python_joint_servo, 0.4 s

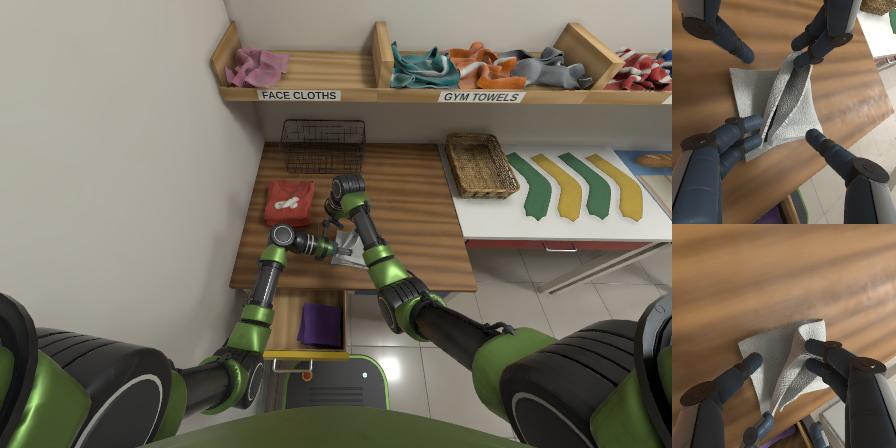R joints -20 24 76 14 -85 124, 598 -47 853, -1 -34 -94, -26 -91 33, 46, tips 0 -32 146, 12 31 147, -12 31 147. L joints -9 0 94 69 -85 64, 503 -19 853, 32 -54 -78, -44 -81 38, 46, tips 0 32 145, 12 -31 147, -12 -31 146. Torso joints 647. Base. Head 0 57. Camera 104 1 1639, 54 0 -84, 0 -100 0
right.servo_j([-0.357, 0.424, 1.328, 0.249, -1.478, 2.172])
right.gripper.move(0.046)
right.move_thumb(0.000, -0.032, 0.146)
right.move_index(0.012, 0.031, 0.147)
right.move_middle(-0.012, 0.031, 0.147)
left.servo_j([-0.164, 0.008, 1.634, 1.200, -1.477, 1.114])
left.gripper.move(0.046)
left.move_thumb(0.000, 0.032, 0.145)
left.move_index(0.012, -0.031, 0.147)
left.move_middle(-0.012, -0.031, 0.146)
torso.move(0.647)
base.move(0.000, 0.000, 0.000)
head.move(0.000, 0.999)

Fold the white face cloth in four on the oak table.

right.servo_j([-0.359, 0.427, 1.322, 0.248, -1.475, 2.174])
right.gripper.move(0.036)
right.move_thumb(0.000, -0.026, 0.146)
right.move_index(0.012, 0.026, 0.147)
right.move_middle(-0.012, 0.026, 0.147)
left.servo_j([-0.155, 0.006, 1.639, 1.201, -1.486, 1.113])
left.move_middle(-0.012, -0.032, 0.146)
head.move(0.000, 0.998)
